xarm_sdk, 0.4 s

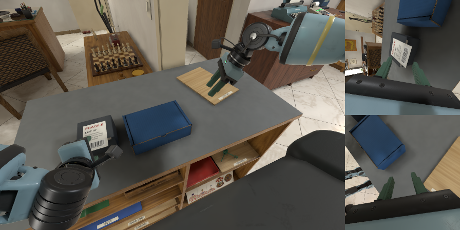R 525 -353 1014, 22 41 -88, 88 -47 0, 46. L 465 90 975, 81 -4 -58, -58 3 -81, 54. Base. Head -24 47. Camera 159 -32 1366, 62 -28 -73, -41 -91 0
right.set_servo_cartesian([524.5, -352.9, 1014.4, -180.0, -27.8, 62.1])
right.set_gripper_position(356)
left.set_servo_cartesian([464.7, 90.1, 975.4, -125.7, 0.3, -92.9])
left.set_gripper_position(415)
base.move(0.0, 0.0, 0.0)
head.move(-24.1, 47.0)

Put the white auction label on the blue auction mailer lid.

right.set_servo_cartesian([524.5, -352.7, 1014.2, -180.0, -27.7, 62.1])
left.set_servo_cartesian([488.5, 87.8, 961.5, -125.6, 0.4, -93.3])
left.set_gripper_position(500)
